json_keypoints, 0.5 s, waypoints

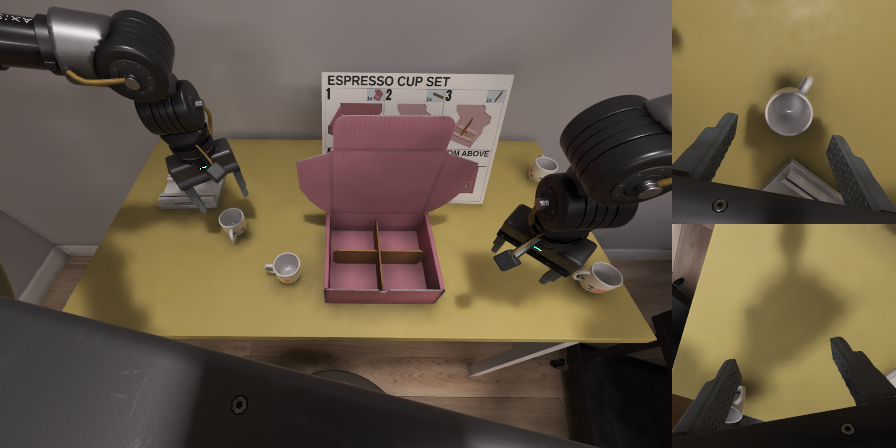R 430 -263 119, 16 -19 -97, 57 82 -6, 80. L 448 334 124, 0 -5 -100, -65 76 -4, 79. Base. Camera 120 16 582, 56 13 -82, 22 -98 0
{"right": {"points": [411.1, -240.7, 235.3, 401.5, -303.9, 122.2, 458.7, -222.4, 115.7]}, "left": {"points": [447.2, 339.4, 244.1, 415.5, 371.4, 122.2, 480.0, 295.8, 126.2]}, "base": [0.0, 0.0, 0.000]}

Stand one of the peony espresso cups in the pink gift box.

{"right": {"points": [449.8, -390.7, 232.0, 422.3, -452.1, 120.8, 512.5, -409.5, 119.7]}, "left": {"points": [448.8, 338.3, 229.5, 418.9, 378.7, 109.7, 478.2, 298.8, 109.3]}, "base": [-0.1, 0.0, 0.000]}
